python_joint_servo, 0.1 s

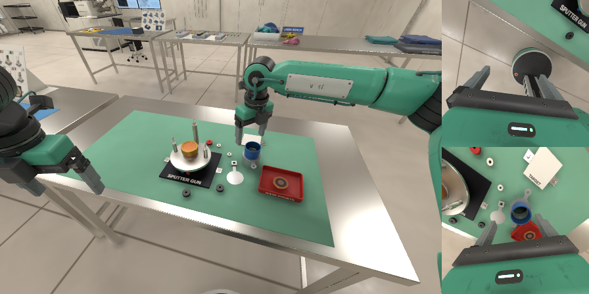R joints 104 32 -97 97 -78 88 36, 590 -116 133, 0 1 -100, 48 -88 0, 86. L joints 106 72 -76 138 116 -105 70, 347 299 207, 0 0 -100, 0 -100 0, 110. Torso joints 548. Camera 138 -2 503, 74 -2 -68, -3 -100 0
right.servo_j([1.814, 0.556, -1.698, 1.702, -1.367, 1.541, 0.633])
right.gripper.move(0.086)
left.servo_j([1.855, 1.261, -1.328, 2.406, 2.021, -1.838, 1.219])
left.gripper.move(0.110)
torso.move(0.548)

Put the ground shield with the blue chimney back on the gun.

right.servo_j([1.776, 0.591, -1.702, 1.720, -1.403, 1.526, 0.381])
left.servo_j([1.854, 1.261, -1.329, 2.407, 2.020, -1.838, 1.219])
